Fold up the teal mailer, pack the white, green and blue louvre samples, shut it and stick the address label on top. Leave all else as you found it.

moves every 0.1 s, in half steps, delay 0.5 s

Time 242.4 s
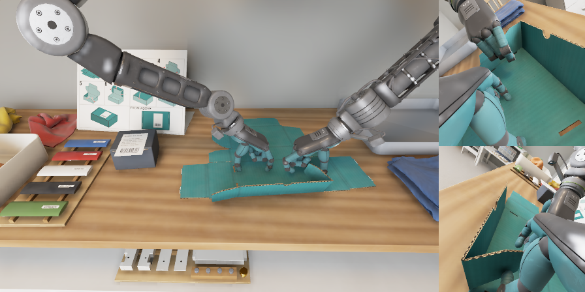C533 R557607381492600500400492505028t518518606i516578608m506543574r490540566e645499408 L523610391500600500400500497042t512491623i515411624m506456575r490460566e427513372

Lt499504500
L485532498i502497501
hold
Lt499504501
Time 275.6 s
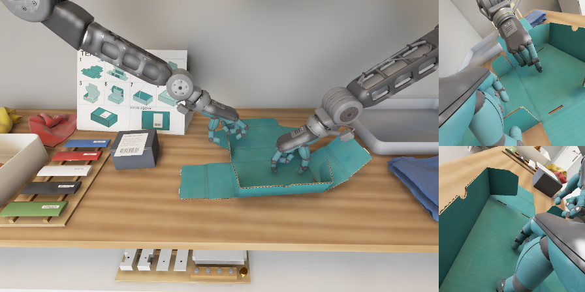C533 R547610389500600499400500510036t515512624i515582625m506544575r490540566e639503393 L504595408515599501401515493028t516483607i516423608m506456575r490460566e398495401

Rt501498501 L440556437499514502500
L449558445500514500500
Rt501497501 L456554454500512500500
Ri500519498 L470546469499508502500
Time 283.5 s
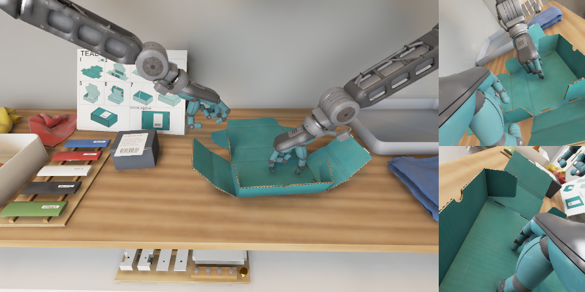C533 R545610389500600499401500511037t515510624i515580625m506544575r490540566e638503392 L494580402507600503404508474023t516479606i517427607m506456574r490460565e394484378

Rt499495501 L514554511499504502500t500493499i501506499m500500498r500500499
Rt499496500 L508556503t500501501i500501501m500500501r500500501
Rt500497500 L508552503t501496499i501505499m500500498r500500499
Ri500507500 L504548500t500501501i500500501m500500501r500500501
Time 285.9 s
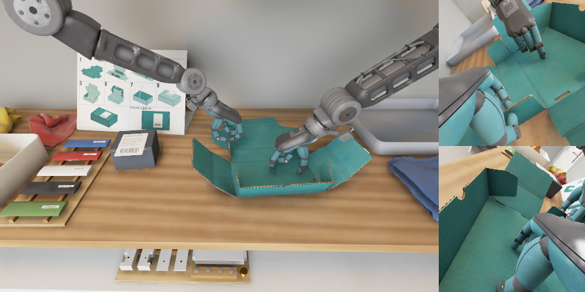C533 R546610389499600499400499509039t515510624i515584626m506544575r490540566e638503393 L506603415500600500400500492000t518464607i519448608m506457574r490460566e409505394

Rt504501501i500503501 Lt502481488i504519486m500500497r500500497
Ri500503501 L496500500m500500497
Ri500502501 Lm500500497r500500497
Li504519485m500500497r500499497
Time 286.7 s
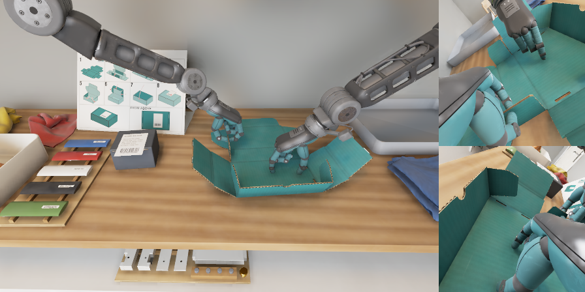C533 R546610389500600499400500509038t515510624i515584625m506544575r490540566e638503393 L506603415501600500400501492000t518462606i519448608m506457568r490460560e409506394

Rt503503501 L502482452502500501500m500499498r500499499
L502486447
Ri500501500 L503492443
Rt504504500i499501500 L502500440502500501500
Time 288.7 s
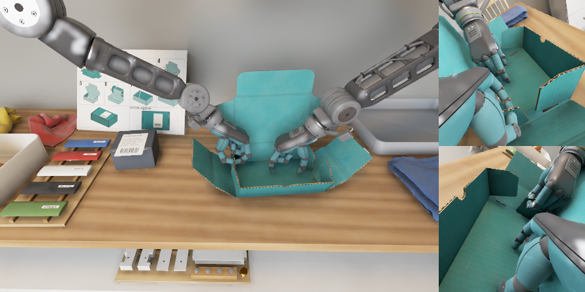C533 R546610389500600499400500509039t514510624i515584625m506544575r490540566e638503393 L510605389501600492400501492000t518462605i519448607m506455562r490456555e412506381

R513402487501514506500t498490499i500505499
R518396486503516507500t497491499
R530414486503516507500e541422457
R545446488503514507500t499497500i500502500e533428466
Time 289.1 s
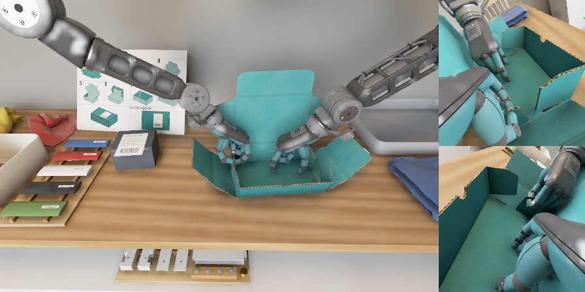C533 R548607388500600500401500513035t518514625i515585626m506544575r490540566e641500391 L510605389501600492400501492000t518462605i519448607m506455562r490456555e412506381

R553472491503514507500e523434467
R555482487503512507500e516436463
R556488485504512505500e512446472
R555496487502510504500e518462502
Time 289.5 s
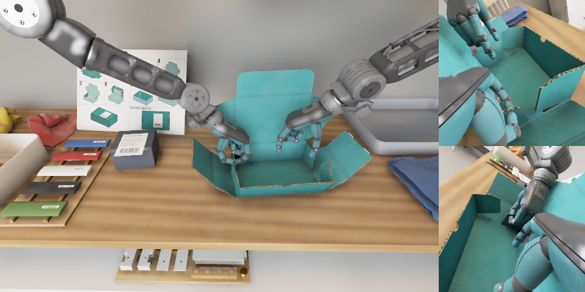C533 R551587385496600501403495523047t515504624i515590625m506544575r490540566e650486383 L510605389501600492400501492000t518462605i519448607m506455562r490456555e412506381

R550498491502510504500e523480535
R549498493502510504500e524490553
R558498489504512505500e525490562
R583498483505516508500e523488569
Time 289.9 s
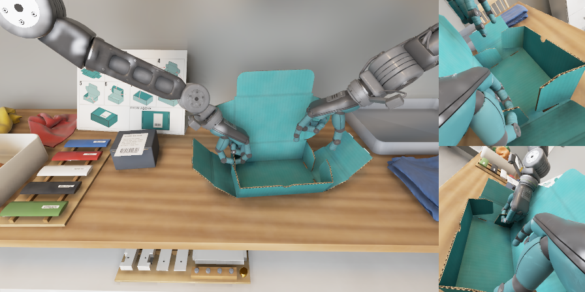C533 R562582383491600504406491532050t515503625i515591625m506544575r490540566e654473376 L510605389501600492400501492000t518462605i519448607m506455562r490456555e412506381

R606498481505520510500e520484562
R614496479504522512500
R611496477504524509500
R609502476504524509500
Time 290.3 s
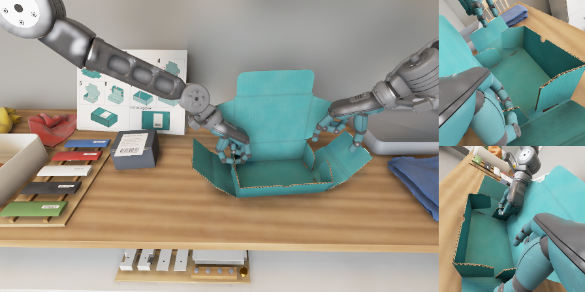C533 R573581380488599506409487539050t515503625i515591625m506544575r490540566e659469386 L510605389501600492400501492000t518462605i519448607m506455562r490456555e412506381

R591518479503526507500
R549546486500526500500e482540472
R506564490499526497500
R476562492503524502500
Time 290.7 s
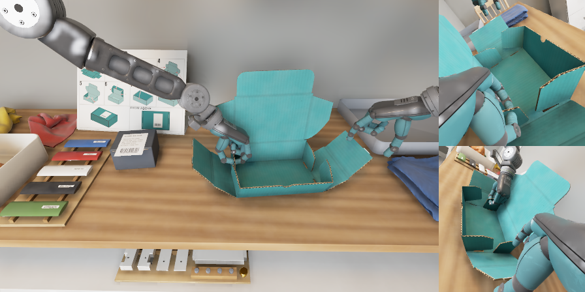C533 R596580376482598512417479552050t515503625i515591625m506544575r490540566e662465395 L510605389501600492400501492000t518463605i519448607m506455562r490456555e412506381

R461544487509524508500
R450520490516526512500
R444504488518528513500
R445494487519530512500
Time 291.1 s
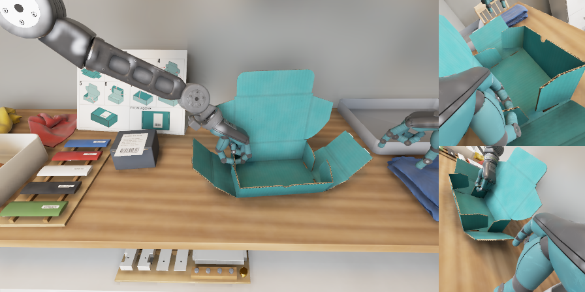C533 R608588373482597516428476565050t515503625i515591625m506544575r490540566e659472390 L510605389501600492400501492000t518463605i519448607m506455562r490456555e412506381

R445492490517532511500
R444494491518534509500
R443498493516536508500
R440500491516536505500i501499500
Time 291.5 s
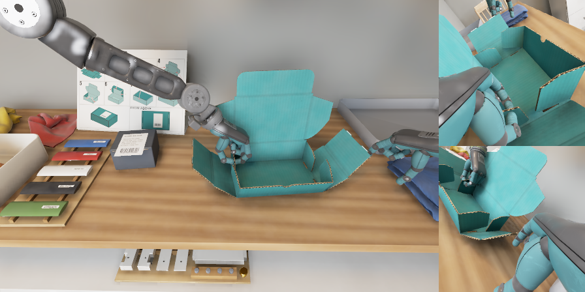C533 R598594371478593529444464575049t515503625i515591625m506544575r490540566e650483379 L510605389501600492400500492000t518463605i519448607m506455562r490456555e412506381

R439502493514536504500
R438506494512536503500
R439508495512536503500
R441510496512534500500
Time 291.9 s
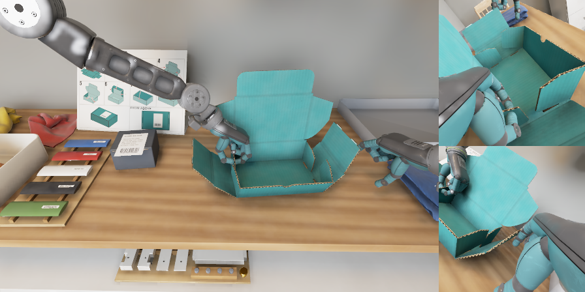C533 R586592369481587546467450580049t515503625i515591625m506544575r490540566e638490368 L510605389501600492400501492000t518463605i519448607m506455562r490456555e412506381

R446510499506530499500
R456506510496522500500
R470502521487510499500i500500501
R483496534479498499500
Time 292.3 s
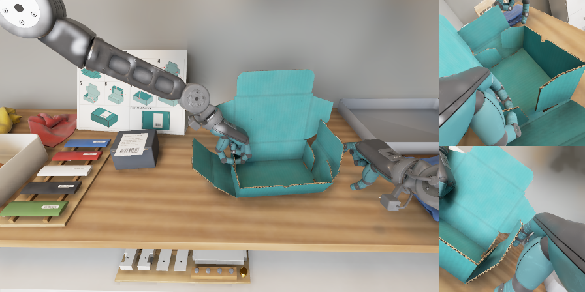C533 R574593368492581558489442581049t515503625i515590625m506544575r490540566e619497358 L510605389501600492400500492000t518463605i519448607m506455562r490456555e412506381

R489494540477490500500e564472507
R491496541481482500500t500502500i501497500e563476513
R490500531484476499500t501511500i502490500m500500498r500500498
R491506522484470499500t501520500i503481500m500500497r500500497
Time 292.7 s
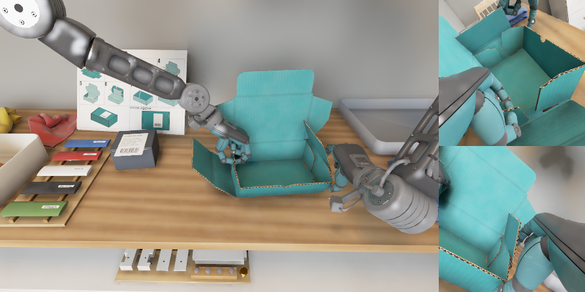C533 R565594370502582557503443582049t515503625i514591625m506544575r490540566e609500355 L510605389501600492400500492000t518463605i519448607m506455562r490456555e412506381

R492512514479468499500t501521500i503482500m500500497r500500497
R494516510473470495500t501512499i503487499m500500497r500500497
R496516510469474493500t500506499i502492499m500500497r500500497
R500516507472474492500t500503499i502495499m500500497r500500497 L493518500
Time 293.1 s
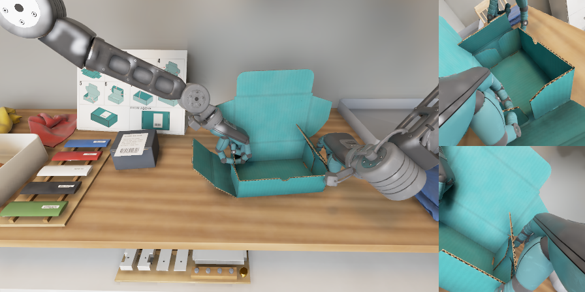C533 R564593376497589545493455589047t515504624i513588625m506544574r490540566e622495357 L510605389501600492400501492000t518463605i519449607m506455562r490456555e412506381

R508516503476470492500t500502500i501499500m500500497r500500497
R513516498481464493500t499500500i502500501m500500497r500501498
R518514497485462493500t498503500i501495501m500500499r500501500
R520512498487462494500t499502500i501494500m500500501r500501501
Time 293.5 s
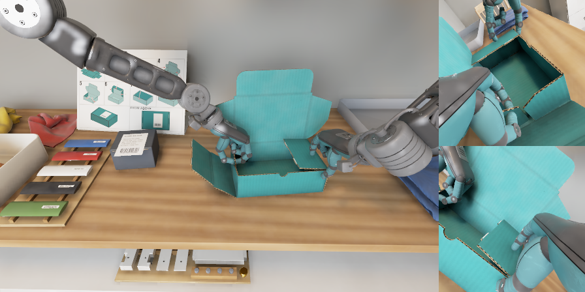C533 R562595377493596528474472592035t516512625i514581625m506544570r490540562e632491362 L510605390501600492400501492000t518463605i519448607m506455562r490456555e412506381

R518512502490464494500t499501500i501493500m500500502r500500502
R515510502492472495500t499498500i501496500m500500503r500499503
R509508501493478496500t499496500i500499500m500500505r500499505
R506508501493484496500t500494500i499500500m500500505r500499505
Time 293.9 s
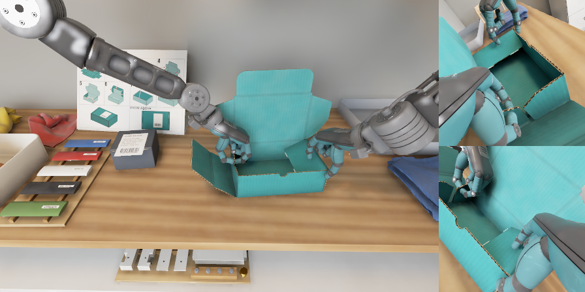C533 R564596376493599514453484587036t516513624i515586625m506544567r490541559e640488368 L510605390501600492400501492000t518463605i519448607m506455562r490456555e412506381

R505508503494486494500t500499500i500496500m500500504
R505508503496486495500
R505506503496486495500t500504500i500494500
R505506503496486495500i500494500
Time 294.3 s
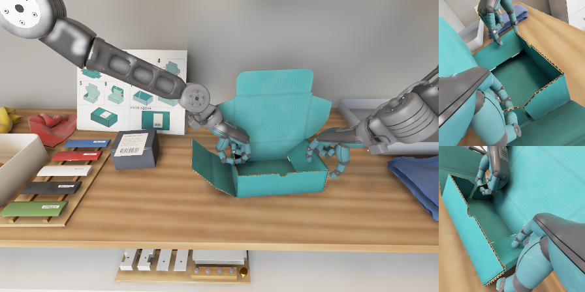C533 R565597377493599508435490576037t515512624i515586625m506543570r490540563e645486374 L510605390501600492400501492000t518463605i519448607m506455562r490456555e412506381

R504508505496486495500t500506499i500492500m500500499
R504508505496484495500t501518498i502479499m500500497r500501498
R505508508494480494500t501517498r500500497
R505508510494478491500t500506499i501489499m500500497r500500497
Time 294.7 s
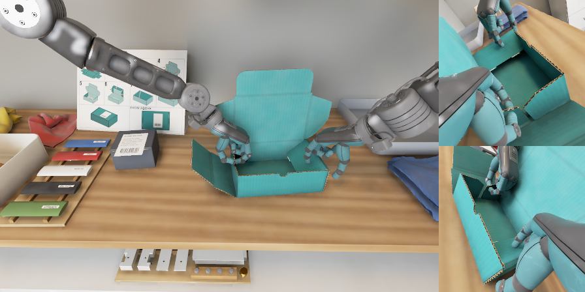C533 R565598377495600505428493569038t515511624i515586625m506543574r490540566e646486376 L510605390501600492400501492000t518463605i519448607m506455562r490456555e412506381

R504508512494476491500t500494501i500501500m500500497r500500497
R504506512495474492500r500501498
R503506514496474488500t500494501m500500499r500501499
R499506513495472485500t500506499i500493499m500500501r500500501
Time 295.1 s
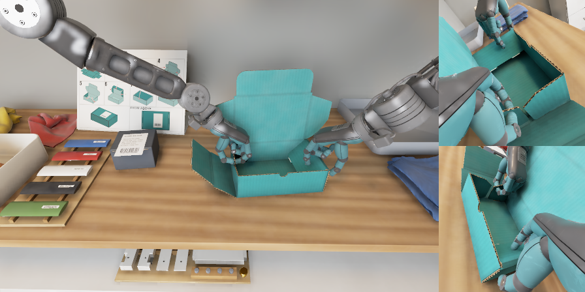C533 R565599378498600502420497560019t516525623i516575625m506544572r490540564e647486378 L510605390501600492400500492000t518463605i519448607m506455562r490456555e412506381

R496508510495470481500t500507499m500500501r500500501
R497508508495468478500
R500508504493468477500t500504500i500494500
R500506504492470479500
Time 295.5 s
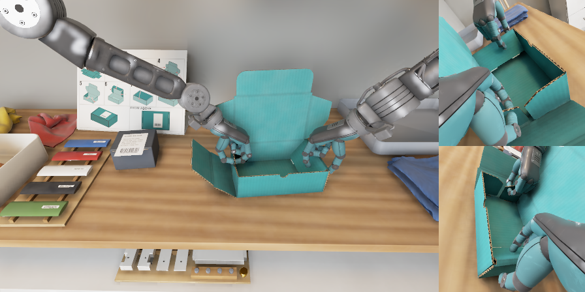C533 R565599380504600498411504545025t516520624i516576625m506544569r490541561e649486381 L510605390501600492400501492000t518463605i519448607m506455562r490456555e412506381

R499506502494474482500t500503500i500496500
Rt500503499i500495499
R503502499498496496500t500503499i500495499
Rt500503500
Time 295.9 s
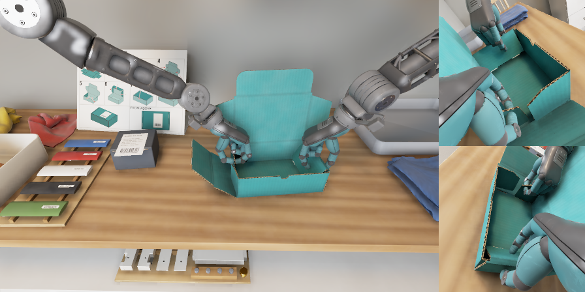C533 R564600382519598497405519524015t516527623i516570625m506544570r490541562e648492390 L510605390501600492400500492000t518463605i519448607m506455562r490456555e412506381

hold
hold
R502502501499496497500t500503499i500494499
R502504501500492493500
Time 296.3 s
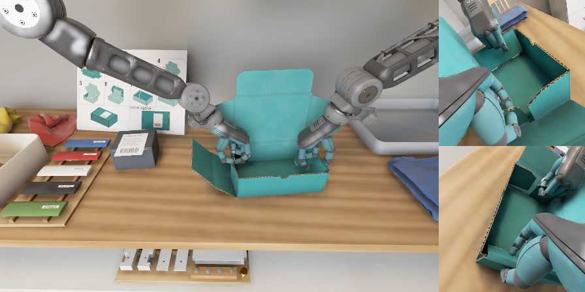C533 R564601382527596497404527512011t516529623i516568625m506544570r490541562e647495394 L510605390501600492400500492000t518463605i519448607m506455562r490456555e412506381

R502502501500492493500
R502502501499494494500t500504499i501494499
R502502501499496494500t500505499i501493499m500500499r500500499
R503502499500496496500t499506499i501492498m500500498r500501498
R503502499500496496500t499507499i501491498m500500497r500500497
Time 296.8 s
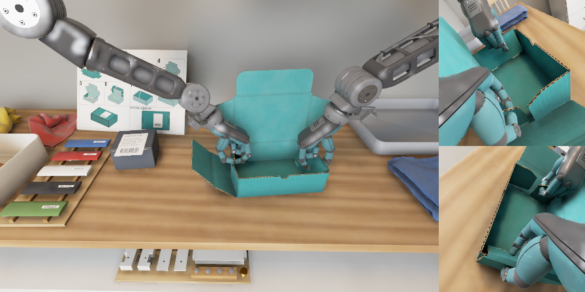C533 R564601382528596497405528510010t516530623i515567625m506544570r490541562e646496395 L510605390501600492400501492000t518463605i519448607m506455562r490456555e412506381

R504502500500496496500t500508498i502490497r500500497
R502502501500496496500t501509498i502489498m500501498r500501498
R503500499499496497500t501510497i502489497m500501498r500501498
R503500499500498504500t500511497i501489497m500501498r500501498 L493512503
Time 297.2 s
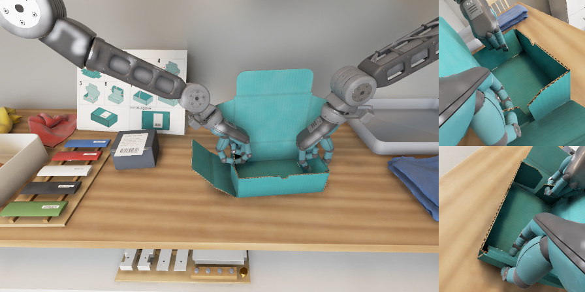C533 R564601382532595498406532506008t516531623i515565625m506543569r490541562e645497396 L510605390501600492400501492000t518463605i519448607m506455562r490456555e412506381

R504498500500498512500t500512497i501489497m500501498 L492504505
R503496502499500516500m500501498 L496498507
R501496503500500519500t501510497i501489497r500501499 L497494508
R502496501500500519500t501510497i502488496 L500494504t502481487i504518486
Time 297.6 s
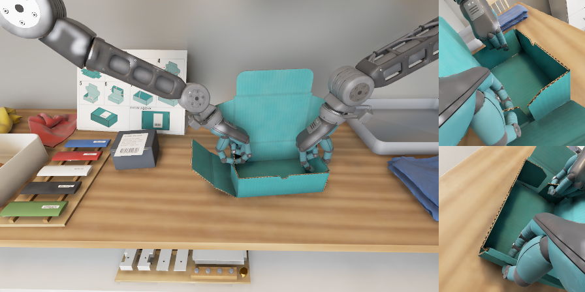C533 R565602382535594499406535503003t516534623i516561624m506544566r490542558e645498396 L510605390501600492400501492000t518463605i519448607m506455562r490456555e412506381

R504498498501500517500t501511497i502487496
R504498500501500517500t501511496 L500500500
R504498500499500516500i502487495
R504496500499500516500t502511496i503486495
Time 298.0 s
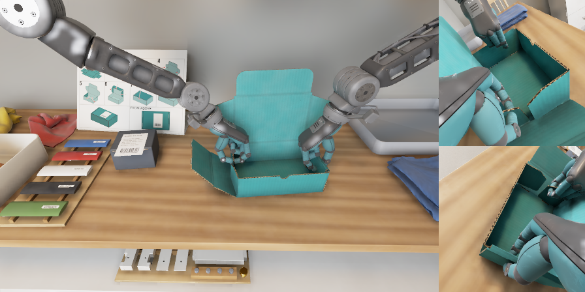C533 R565601382527596499404527503000t515538623i516559624m506545563r490542557e648494397 L509604390500600492400500492000t518463606i519449608m506455563r490456555e411506382

R503498499499500516500
R502498497500500512500
hold
R500500500
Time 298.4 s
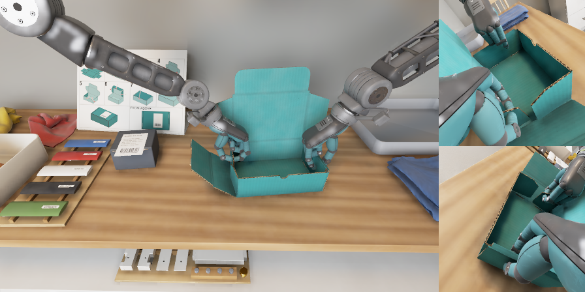C533 R566601382514599500401514502000t515539623i516559625m506545563r490543556e650491397 L509604391501600491400500492000t518462606i519449608m506455563r490456555e411505382

hold
hold
hold
R501506503501500510500t501509497i501486495
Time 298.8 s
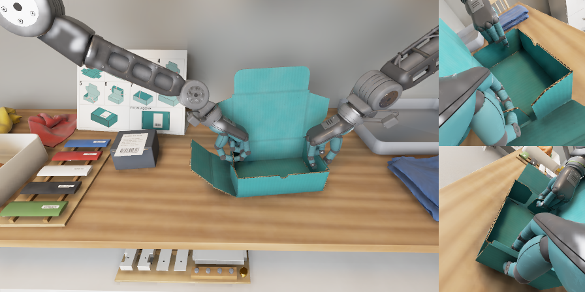C533 R566600382505600500400505502000t516539622i517559625m506545563r490543556e652489395 L509603391501600491400500492000t518462606i519449608m506455563r490456555e411505382

R502512501501500517500t501507498i501488496
R504516498499500516500t500506498i500490496
R502514497499500509500t501505499
R499518497500500500500t502508498i501490496
R501522498500500496500t502511496i502489496
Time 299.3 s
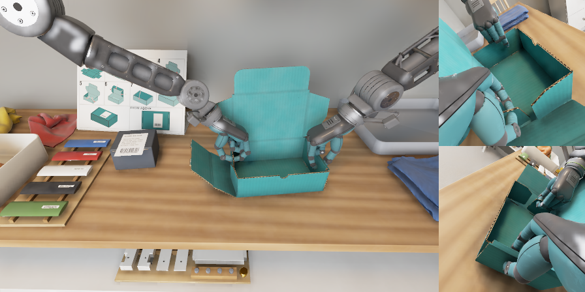C533 R566600382504600500400504502000t516539622i517559625m506545563r490543556e652488394 L509604391501600491400500492000t518462606i519449608m506455563r490456555e411505382

R501524498500500493500t503514495i502489496
R501528498499500490500t502516494i502487495
Rt502517494i502486495m500499502
Rt502518493i502486494
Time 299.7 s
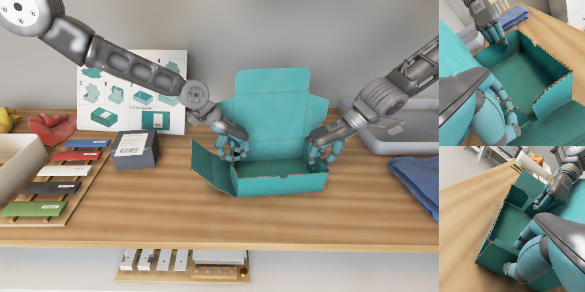C533 R565602383495600500400495502000t515537623i516557624m506546562r490543556e651488390 L509604391501600491400500492000t518462606i519449608m506455563r490456555e411505382

hold
hold
hold
hold
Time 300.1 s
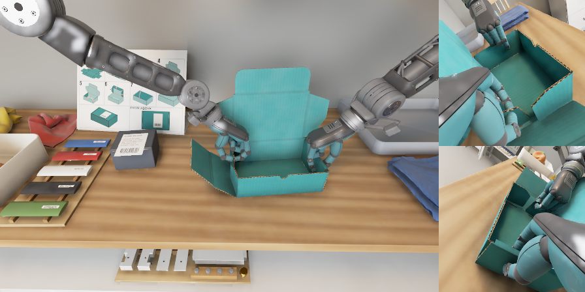C533 R565603383499600500400499502000t515536623i516555623m507546560r490543556e650490393 L510604391501600491400500492000t518462606i519449608m506455563r490456555e411505382

hold
Lt502485491i503514490
R506522499 Lt501495497i501505497
Lt500501500i500499500e495502523
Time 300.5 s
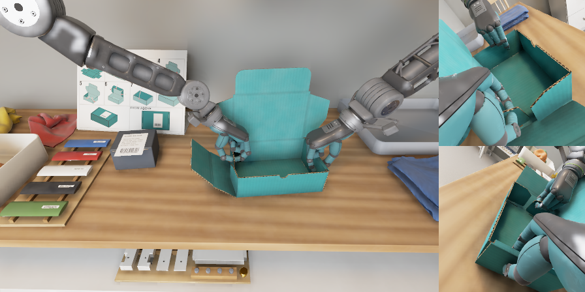C533 R565603383499600500400499502000t515536623i517554623m507546559r490543556e650490393 L509604391501600491400500492000t518462606i519449608m506455563r490456555e411505382

Lt500503500i500497500e491502544
Lt500506502i499495500e492502551
Lt499511501i498486499m500501505r500502504e494502551
Lt499507501i498489500m500502507r500503506e494502551
Lt500502499i499494500m500502507r500502507e497502550
Lt500498499m500500507r500501506e499500551
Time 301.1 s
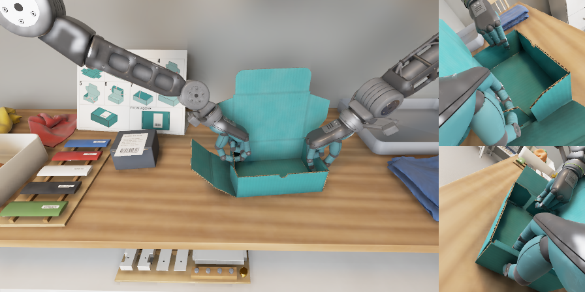C533 R565603383499600500400499502000t515536623i516554623m507546559r490543556e650490393 L509604391501600492400500492000t518463606i519448608m506455563r490456555e410506386

L498490499m500500503r500500504e497496543
L498470499m500499503r500500503e488488523
L494448494501498498500m500499502e474478496
L485430486502492497500
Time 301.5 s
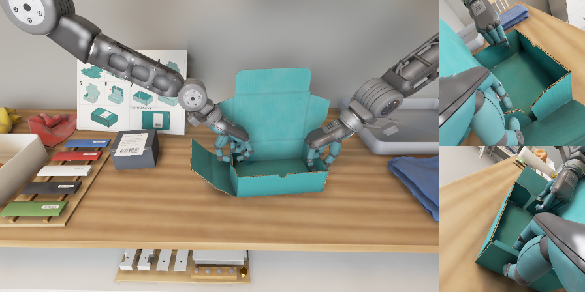C533 R565603383499600500400499502000t515536623i516554623m507546559r490543556e650490393 L509604391501600492400500492011t517472607i518436608m506457568r490459560e409506397

L474426477506484494500
L466432467511476490500
L459444463512472489500e458432405
L458456462512470489500e467432416
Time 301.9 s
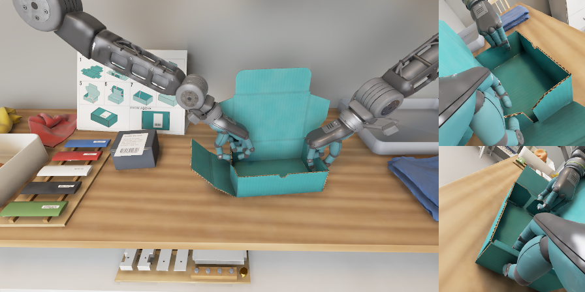C533 R565603383499600500400499502000t515536623i516554623m507546559r490543556e650490393 L509600391501600492400500492009t517470606i518436608m506457573r490459565e407504401

L459464467511470490500
L458474462508472491500
L456482465507472493500
L453488466507470493500
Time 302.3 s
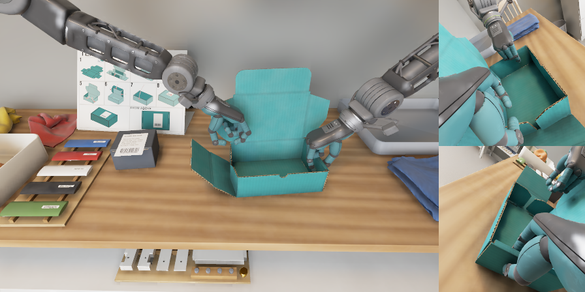C533 R565603383499600500400499502000t515536623i516554623m507546559r490543556e650490393 L504585386507600497403506479009t517470606i518436608m507456574r490459566e397492385

L451492465507466493500
L448496463507464493500
L448496463507466493500
L452496468505470492500
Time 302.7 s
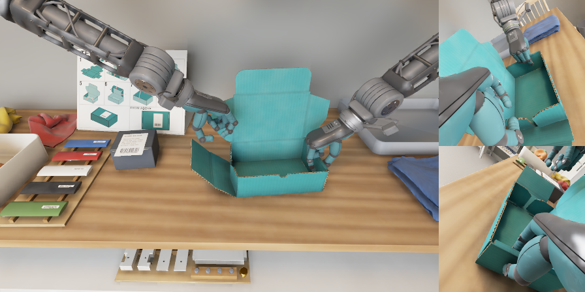C533 R565603382499600500400499502000t515536623i516554623m507546559r490543556e650490393 L496578379514599506410515460009t517470606i518436608m507456574r490459566e393479372

L461496471504474493500
L476498482502482497500
L489500491
hold
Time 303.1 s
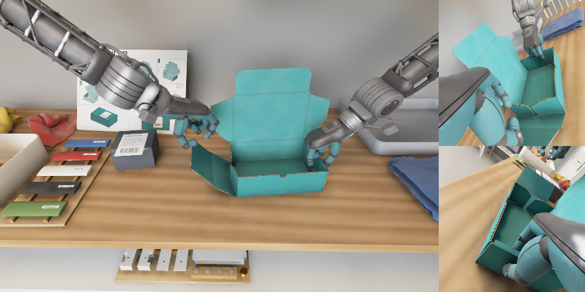C533 R565603382499600500400499502000t515536623i516554623m507546559r490543556e650490393 L486577372517598514423522440009t517470606i518436608m507456574r490459566e392475369

hold
hold
hold
hold
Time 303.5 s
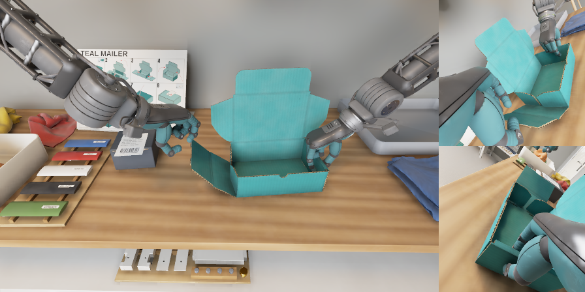C533 R565603382499600500400499502000t515536623i516554623m507546559r490543556e650490393 L479576368519596519435527429009t517470606i518436608m507456574r490459566e392474368

L500500500
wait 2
L498500499
hold
Li500500501
Lt501504506i499494508
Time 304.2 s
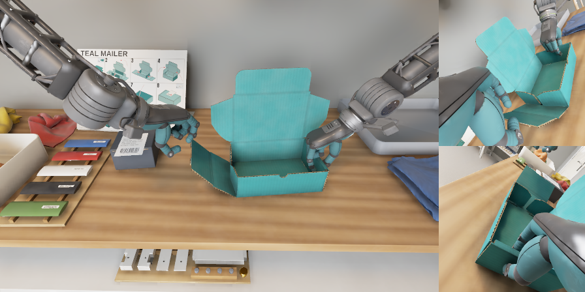C533 R565603382499600500400499502000t515536623i516554623m507546559r490543556e650490393 L479576368518596519435526429009t517470606i518436608m507456574r490459566e392474368

Lt500516515i497480516
Lt499532518i498466515
Lt500535511i499467507
Lt498525502
Lt498512498i501493498
Li500498499
Lt499502499
Rt503524491i503482492 L492504497t500499500i500498499
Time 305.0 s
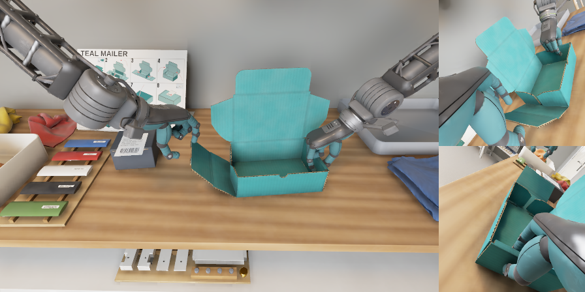C533 R565603382499600500400499502000t515536623i516554623m507546559r490543556e650490393 L479576368518596519435526429047t517493625i515407626m506456574r490459566e392474368

Rt504532485i505474486 L475512491500496500500t500499500
Rt505533484i505474485 L457518485500494500500t500496501i500501500
R504522498i502474485 L449524480499492502500i500499500
L450528483501492503500t500495501i499500500
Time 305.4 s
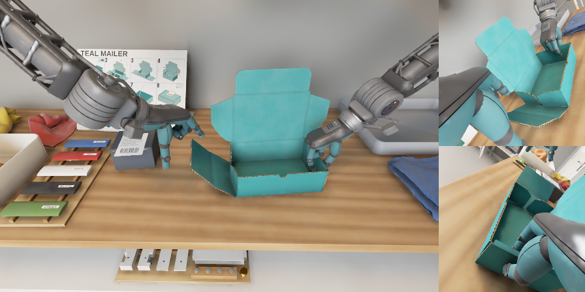C533 R565603382499600500400499502000t515536623i516554623m507546559r490543556e650490393 L479576368518596519435526429069t516511623i515398625m506456574r490459566e392474368

L464536487502492501500t500487502i500506501m500500499r500500499
L479544492500490500500t499494500i500502499m499500500r500501500
L497550498500490500500i500501499
L509550501500490500500t500499499i500500499r500500501
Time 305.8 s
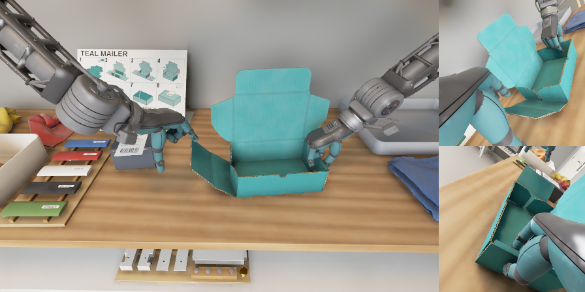C533 R565603382499600500400499503000t514536623i517554623m507546560r490543556e650490393 L474579366518596519437526427065t516509624i515402626m506456574r490459566e392474368

L520542503503490499500t500498500i500502500
L528528504505490496500t500488501i500512501m501500498r500499498
L537510504510488495500t500497500i500504500m501500500r500500499
L545496504513488494500t500497500i500503500r500500501
